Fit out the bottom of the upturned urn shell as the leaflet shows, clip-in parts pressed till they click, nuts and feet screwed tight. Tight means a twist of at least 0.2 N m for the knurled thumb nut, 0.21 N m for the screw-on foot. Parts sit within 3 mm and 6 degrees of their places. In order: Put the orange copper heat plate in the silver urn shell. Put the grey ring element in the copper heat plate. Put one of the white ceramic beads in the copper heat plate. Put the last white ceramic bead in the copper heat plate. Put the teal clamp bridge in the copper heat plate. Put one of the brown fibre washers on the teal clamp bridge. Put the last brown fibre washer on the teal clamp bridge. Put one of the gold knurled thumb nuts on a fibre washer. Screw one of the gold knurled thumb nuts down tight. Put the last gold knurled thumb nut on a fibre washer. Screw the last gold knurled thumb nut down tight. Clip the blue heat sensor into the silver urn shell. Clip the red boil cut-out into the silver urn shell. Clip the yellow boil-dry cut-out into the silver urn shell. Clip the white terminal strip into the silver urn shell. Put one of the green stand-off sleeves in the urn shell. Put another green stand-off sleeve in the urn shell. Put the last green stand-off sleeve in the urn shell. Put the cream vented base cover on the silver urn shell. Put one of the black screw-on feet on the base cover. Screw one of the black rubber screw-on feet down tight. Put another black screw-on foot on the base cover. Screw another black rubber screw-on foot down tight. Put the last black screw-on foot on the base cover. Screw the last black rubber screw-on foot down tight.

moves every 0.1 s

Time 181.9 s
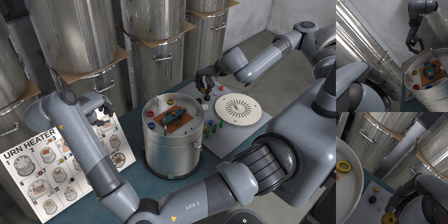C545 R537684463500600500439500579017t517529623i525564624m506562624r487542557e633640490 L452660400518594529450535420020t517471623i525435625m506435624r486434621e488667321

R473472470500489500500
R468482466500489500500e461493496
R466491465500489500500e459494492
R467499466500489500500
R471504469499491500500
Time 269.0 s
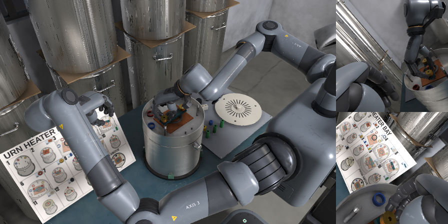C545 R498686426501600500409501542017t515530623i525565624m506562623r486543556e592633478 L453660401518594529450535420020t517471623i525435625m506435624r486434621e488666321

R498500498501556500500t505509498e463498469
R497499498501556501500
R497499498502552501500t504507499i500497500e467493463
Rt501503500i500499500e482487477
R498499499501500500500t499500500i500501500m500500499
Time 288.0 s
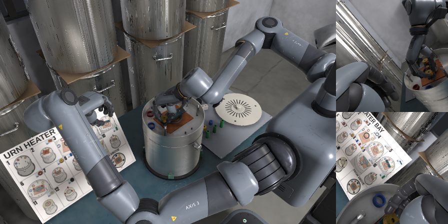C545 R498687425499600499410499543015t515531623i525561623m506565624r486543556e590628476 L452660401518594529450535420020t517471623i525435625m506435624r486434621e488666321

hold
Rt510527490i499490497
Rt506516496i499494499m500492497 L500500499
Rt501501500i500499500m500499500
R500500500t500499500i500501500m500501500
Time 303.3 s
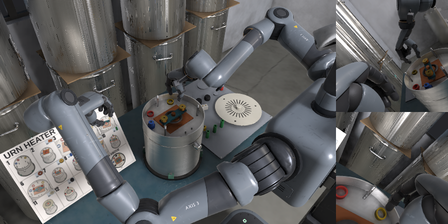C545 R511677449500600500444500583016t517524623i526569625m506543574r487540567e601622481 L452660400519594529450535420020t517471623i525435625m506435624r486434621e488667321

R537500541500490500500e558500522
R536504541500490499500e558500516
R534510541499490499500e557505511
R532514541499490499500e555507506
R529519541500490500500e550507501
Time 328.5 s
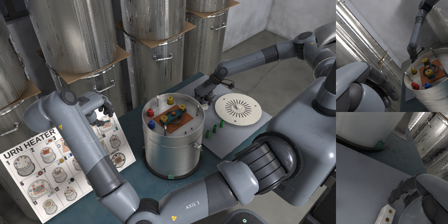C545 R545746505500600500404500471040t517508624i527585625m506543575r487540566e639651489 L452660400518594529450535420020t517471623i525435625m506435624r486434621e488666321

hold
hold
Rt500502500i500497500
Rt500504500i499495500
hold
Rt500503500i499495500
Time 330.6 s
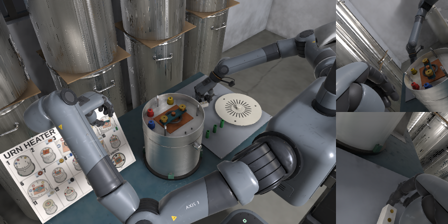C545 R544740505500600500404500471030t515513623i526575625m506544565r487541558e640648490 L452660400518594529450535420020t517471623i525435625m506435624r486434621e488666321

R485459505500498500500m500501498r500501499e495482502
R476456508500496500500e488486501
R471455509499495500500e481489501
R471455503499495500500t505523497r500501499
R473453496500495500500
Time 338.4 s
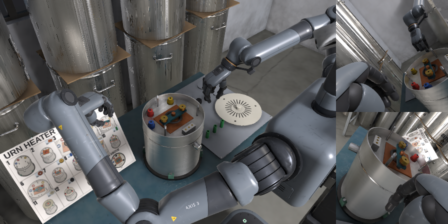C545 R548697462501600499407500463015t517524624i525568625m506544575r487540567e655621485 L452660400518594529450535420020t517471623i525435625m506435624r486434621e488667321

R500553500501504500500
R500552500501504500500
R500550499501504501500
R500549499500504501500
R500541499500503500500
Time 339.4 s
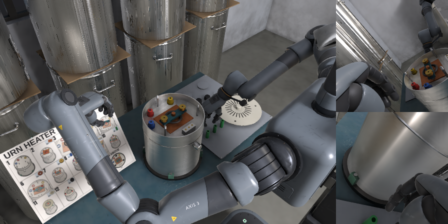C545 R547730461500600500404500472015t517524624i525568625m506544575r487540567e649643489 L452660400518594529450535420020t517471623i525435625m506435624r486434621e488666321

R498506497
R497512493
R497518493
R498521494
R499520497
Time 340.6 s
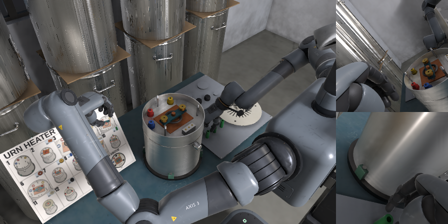C545 R546741458500600500404500472011t517527624i525566625m506544575r487540567e647653488 L452660400518594529450535420020t517471623i525435625m506435624r486434621e488666321

Rt500505500i500496500
Rt500504500i500496500
Rt500504500i500496500
Rt500504500i500496500
Rt500501500i500499500
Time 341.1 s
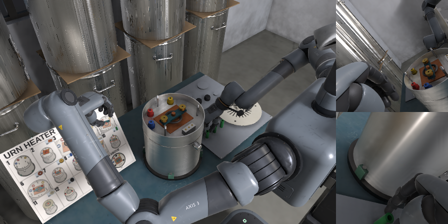C545 R546741458500600500404500472004t517532624i525561625m506544575r487540567e647653488 L452660400518594529450535420020t517471623i525435625m506435624r486434621e488666321

Rt501505498i500495498m500500498r500500498
Rt501507497i499493497m500500497r500500497
hold
Rt501508498i499493498m500500497r500500497
Rm500500497r500500497
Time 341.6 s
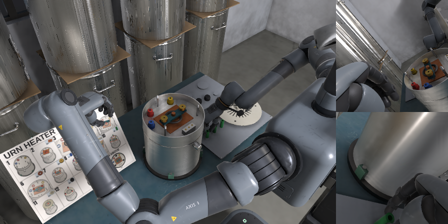C545 R546741458500600500404500472002t516533623i525560624m506544572r487541564e647653488 L452660400518594529450535420020t517471623i525435625m506435624r486434621e488666321

Rm500500497
Rm500500497r500500497
R501498500
R500489500t503507499m500500497r500500497
R499478501e499482502
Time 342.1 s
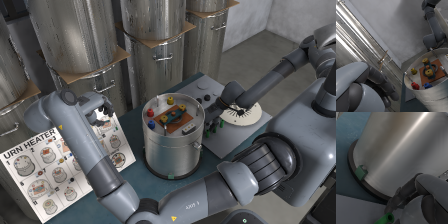C545 R546740458500600500404500472002t516534623i525560625m506544568r487541559e647652488 L452660400518594529450535420020t517471623i525435625m506435624r486434621e488666321

R494467505500501500500m500500497r500501498
R487460511500502500500
R481457517499503500500
R477456521500504500500t502507498m500501498r500501499
R476455521500505500500
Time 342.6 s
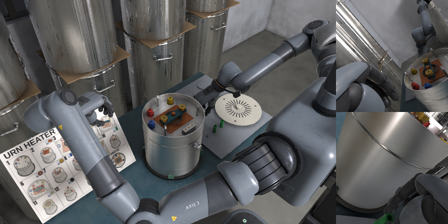C545 R538718465499600500403499476002t516534624i525560625m506544564r487542557e644637490 L452660400518594529450535420020t517471623i525435625m506435624r486434621e488666321

R479453518500505499500e490473499
R483449511500505500500e494475498
R487447505500505500500e499477497
R491446498500505500500e499477496
R493446493500505500500e499478495
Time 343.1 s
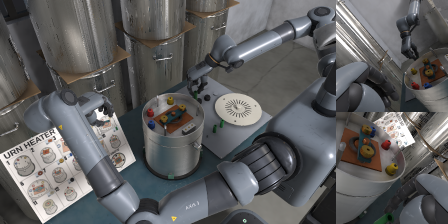C545 R530691470500600500401500486002t516534624i525560625m506545563r486542557e642624488 L452660400518594529450535420020t517471623i525435625m506435624r486434621e488666321

R489448489500506500500e492479495
R481454485500506500500
R469463482500506500500
R459475480500506499500
R453486479500505499500
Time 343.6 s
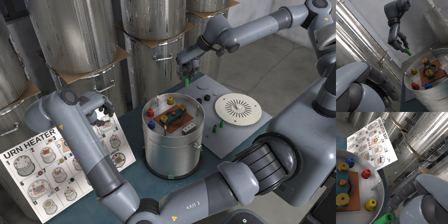C545 R516668462500600500400500498002t516534624i525560625m506545563r486542557e629615487 L452660400518594529450535420020t517471623i525435625m506435624r486434621e488666321

R450494479501505500500e449495490
R451499480501505501500e450497486
R455501482500504501500e456501485
R470506488500503501500e470504489
R484510494e483505494
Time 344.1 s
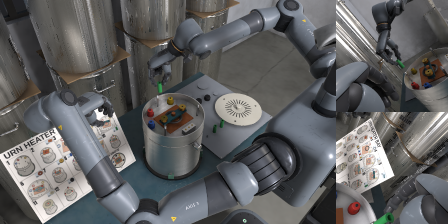C545 R492667452501600500400501505002t516534624i525560625m506545563r486542557e604615480 L452660400518594529450535420020t517471623i525435625m506435624r486434621e488666321

R494508499
hold
hold
hold
R501501500500500501500
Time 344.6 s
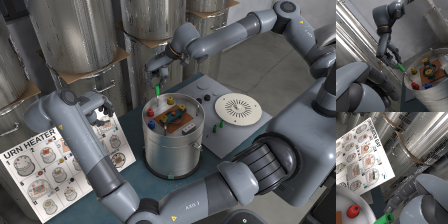C545 R491669452500600500400500506002t516534624i525560625m506545563r486542557e602616480 L452660400518594529450535420020t517471623i525435625m506435624r486434621e488666321

R501502501500500503500
R502503502500500504500
R503504501500500503500
R502505501
R500505500500500501500
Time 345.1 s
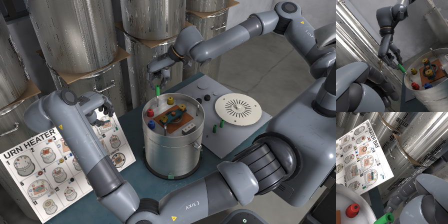C545 R492671452496600500400496506002t516534624i525560625m506545563r486542557e604617481 L452660400518594529450535420020t517471623i525435625m506435624r486434621e488666321

R499506499
R500506500
R501505500
R501504500
hold
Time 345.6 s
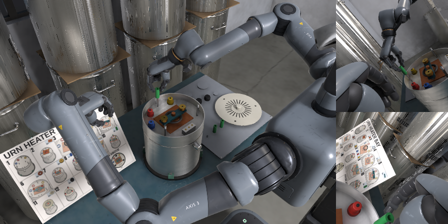C545 R491674452495600500400495506002t516534624i525560625m506545563r486542557e604619482 L452660400518594529450535420020t517471623i525435625m506435624r486434621e488666321

hold
R500501500
R500507500
R500515501
R500520501
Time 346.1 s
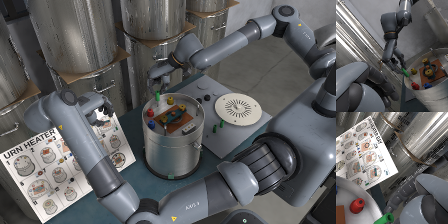C545 R491679452495600500400495506002t516534624i525560625m506545563r486542557e604621482 L452660400518594529450535420020t517471623i525435625m506435624r486434621e488666321

R500520500
R500519500e497506500
R500516500t502506498i499494498
R500508500t501502500i500498500
Rt500499500i500501500
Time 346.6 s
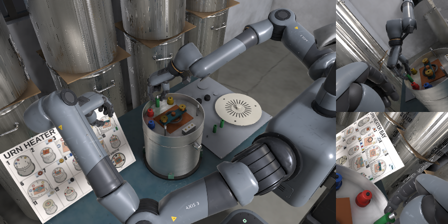C545 R491686452495600500400495506003t516533624i525561625m506545563r486542557e603624482 L452660400518594529450535420020t517471623i525435625m506435624r486434621e488666321

Rt500499500i500501500
Rt500498500i500502500
Rt500498500i500502500
Rt500496500i500504500
Rt500496500i500503500m500499503r500499502
Ri500501500m500500506r500499505
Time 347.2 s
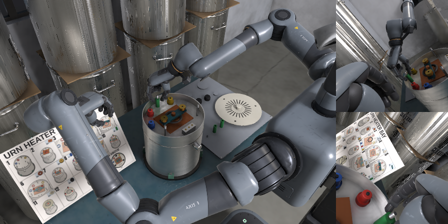C545 R491687452495600500400495506010t516528624i525565625m506544565r487542558e603624482 L452660400518594529450535420020t517471623i525435625m506435624r486434621e488666321

Rm500501507r500498506
R500498500m500500506r500499506
R500491500m500500505r500499505
R502481500t500498500i500502500m500499504
R511475502500498500500t500497500i500503500m500499503r500500502
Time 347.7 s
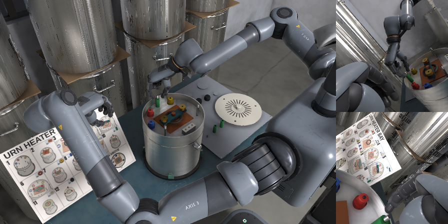C545 R492681452495600500400495505012t516527624i525566625m506544573r487540566e604623482 L452660400518594529450535420020t517471623i525435625m506435624r486434621e488666321

R522474505500494500500
R536483509500491499500m500500501r500500501
R546494511500489499500t501499500e543492510
R550500512500488499500
R550502512500487499500
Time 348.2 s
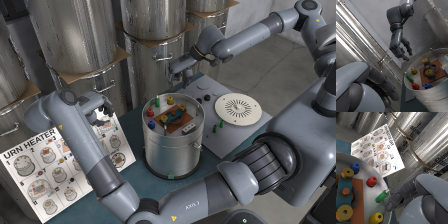C545 R514675458495600500401495487015t517525624i525568625m506544575r487540567e624618487 L452660400519594529450535420020t517471623i525435625m506435624r486434621e488666321

R549507513500486498500
R547513515500486498500
R541522516500486498500
R535531518500485498500
R527539518500486499500e516512500
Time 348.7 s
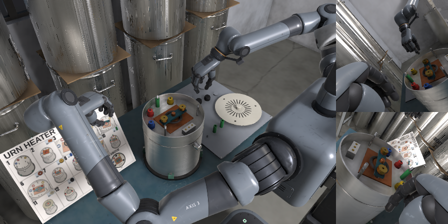C545 R537687467497600500408497460015t517524624i525568625m506544575r487540567e646622487 L452660400518594529450535420020t517471623i525435625m506435624r486434621e488666321

R520544517500487499500e507515502
R517546514500487498500e502516503
R517547510500487498500
R518547506500487499500
R519547501501488500500
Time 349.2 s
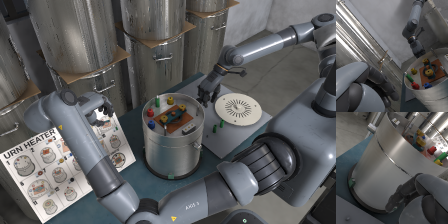C545 R547713472499600499421499439015t517524624i525568625m506544575r487540567e648631488 L452660400518594529450535420020t517471623i525435625m506435624r486434621e488667321

R519544497501488500500
R519540494501489499500e499514501
R514530494500492499500
R508518496500495499500
R504508498
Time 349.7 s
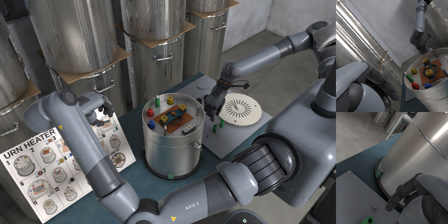C545 R554729469500600500431500428015t517524624i525568625m506544575r487540567e648639489 L452660400518594529450535420020t517471623i525435625m506435624r486434621e488667321

hold
hold
hold
R501507496
R503514492
R503520492
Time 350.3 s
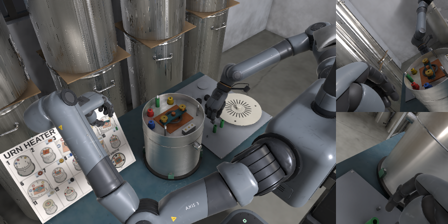C545 R555732468500600500431500428015t517524624i525568625m506544575r487540567e647641489 L452660400518594529450535420020t517471623i525435625m506435624r486434621e488667321

R502522494
R501520497
R500515500
R500509500
hold
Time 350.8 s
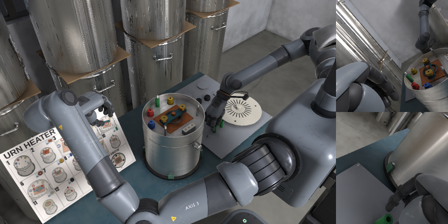C545 R555742466500600500431500428015t517524624i525568625m506544575r487540567e645646489 L452660400518594529450535420020t517471623i525435625m506435624r486434621e488667321

hold
Rt500504500i500497500
Rt500506500i500495500
hold
Rt500505500i500495500
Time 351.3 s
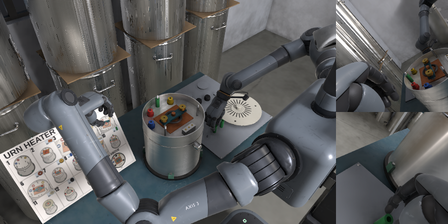C545 R555742466500600500431500428007t517530624i525563625m506544575r487540567e645646489 L452660400518594529450535420020t517471623i525435625m506435624r486434621e488667321

Rt500505500i500495500
Ri500495500
Rt499500500
Rt500504499i500496499r500500499
Rt501508497i500493497m500500497r500500497
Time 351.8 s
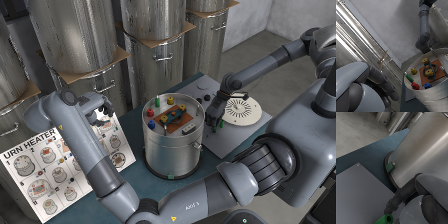C545 R555742466500600500431500428004t516532624i525560625m506544575r487540566e645646489 L452660400518594529450535420020t517471623i525435625m506435624r486434621e488667321

Rt501509497
Rt501510497i499492497m500500497r500500497
Rt502509498m500500497r500500497
Rm500500497r500500497
Ri499491497m500500497r500500497
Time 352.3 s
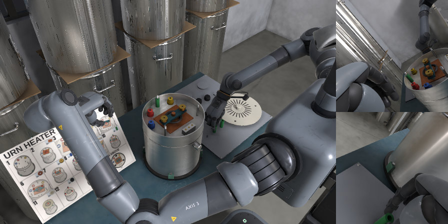C545 R555742466500600500431500428002t516534623i525560625m506544570r487540561e645646489 L452660400518594529450535420020t517471623i525435625m506435624r486434621e488667321

hold
R500498500m500500497r500500497
R500490500
R500479500e503485500
R498467498500503500500m500500497r500501499
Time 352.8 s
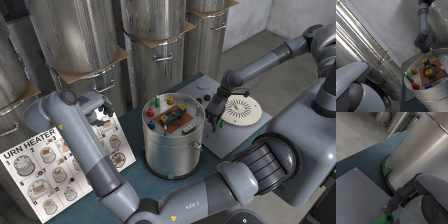C545 R555735466500600500430500428002t516533623i525560625m506544566r487540558e646643489 L452660400518594529450535420020t517471623i525435625m506435624r486434621e488667321

R495458496500507500500
R492453494500511500500
R489450492500515500500t503508498m500501499r500501499
R488450491500516500500
R488449491500517500500
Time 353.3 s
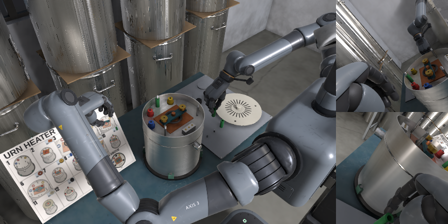C545 R550708462500600501415500448003t517533623i525560625m506545564r487542557e652630487 L452660400518594529450535420020t517471623i525435625m506435624r486434621e488666321

R488450491499517500500e507479495
R487449491499517500500e503479495
R487450491500517500500e500480495
R486452489500517500500
R483456485499517500500
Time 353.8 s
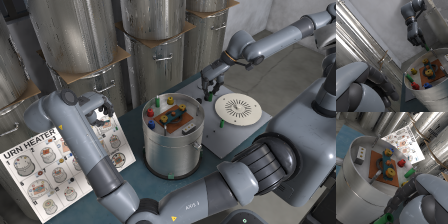C545 R542681457500600500402500478003t517533623i525560625m506545564r487542557e653619485 L452660400518594529450535420020t517471623i525435625m506435624r486434621e488666321

R480461481499518500500
R476469477500518500500
R472477472500518500500
R468485467500518500500e448488500
R466491464500518500500e441488495
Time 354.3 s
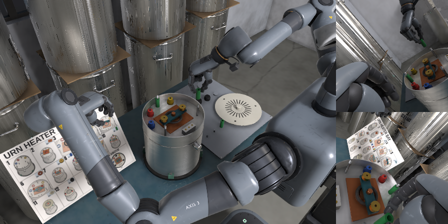C545 R527667442500600500401500513003t517533623i525560625m506545564r487542557e634613486 L452660400518594529450535420020t517471623i525435625m506435624r486434621e488666321

R465496462500518500500e438490489
R464499461500517500500e436491482
R464499461501517500500e438491476
R466500461501517501500e442492470
R467500462500516501500e447494465
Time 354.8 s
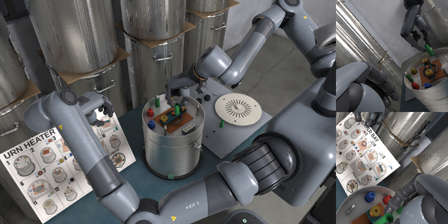C545 R507667421501600500410500544003t517533623i525560625m506545564r487542557e600608475 L452660400518594529450535420020t517471623i525435625m506435624r486434621e488666321

R469501465500514501500e454497464
R479506476500510501500e470500474
R490510489500505501500
R497506498
hold
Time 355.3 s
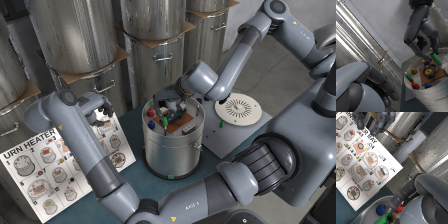C545 R499669412500600500417500555003t517533623i525560625m506545564r487542557e585608463 L452660400518594529450535420020t517471623i525435625m506435624r486434621e488666321

R501500501
hold
hold
R501501500500500502500
R502503500501500504500
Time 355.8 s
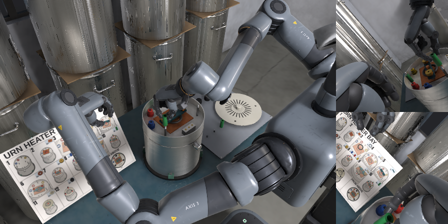C545 R499670412498600500417498555003t517533623i525560625m506545564r487542557e586608464 L452660400518594529450535420020t517471623i525435625m506435624r486434621e488666321

R502504500501500504500
R501505500
R501506500
R500506500
R500505500
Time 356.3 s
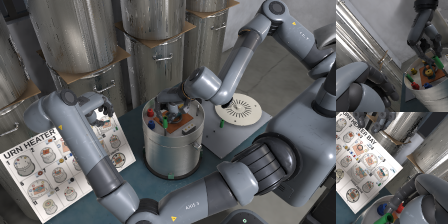C545 R500673412495600501417495555003t517533623i525560625m506545564r487542557e585609465 L452660400518594529450535420020t517471623i525435625m506435624r486434621e488666321

R500505500
R501504500
hold
R500501500
hold
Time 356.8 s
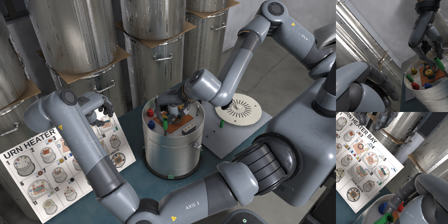C545 R500674412495600501417496555003t517533623i525560625m506545564r487542557e585610465 L452660400518594529450535420020t517471623i525435625m506435624r486434621e488666321

hold
R500504500
R500511500
R500518500
R500521500
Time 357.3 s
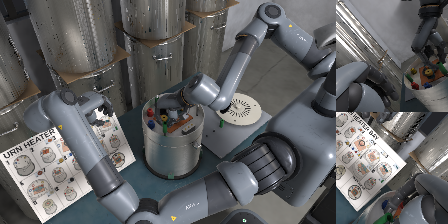C545 R500680412495600501417495555003t517533623i525560625m506545564r487542557e584612465 L452660400518594529450535420020t517471623i525435625m506435624r486434621e488666321

R500520501e496507499
R500517500r500501500e497504499
R501511500t501504499i500496499
Rt500499500i500501500r500499500
R500501500r500499500
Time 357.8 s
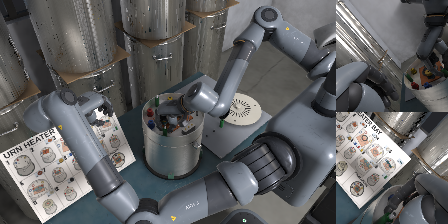C545 R500686412495600501417495555004t517532624i525561625m506545564r487542557e582615465 L452660400518594529450535420020t517471623i525435625m506435624r486434621e488666321

Rt500498500i500502500
Rt500498500i500502500
Rt500497500i500503500
Rt500496500i500503500m500500501r500500501
Rt500497500m500499505r500499505
Rm500500506r500499507
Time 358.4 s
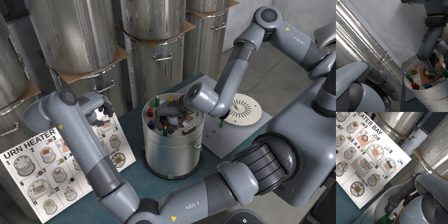C545 R500686412495600501417496555011t517528624i525565625m506545565r487541558e582615465 L452660400518594529450535420020t517471623i525435625m506435624r486434621e488666321

Rm500500506r500499507
R500494500m500500506r500500505
R501485500m500499505r500500503
R505476505500499500500t500497500i500503500r500500502
R511471513500496500500m500500502
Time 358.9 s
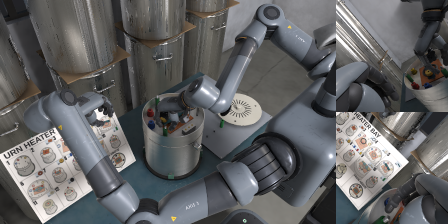C545 R500681412495600501416496554011t517527624i525565625m506544574r487540566e585612466 L452660400519594529450535420020t517471623i525435625m506435624r486434621e488666321

R520477524500491500500
R529487534500488499500e546494532
R533494540500487499500e554498532
R534496540500486499500e558502528
R533497539500485499500e562503523
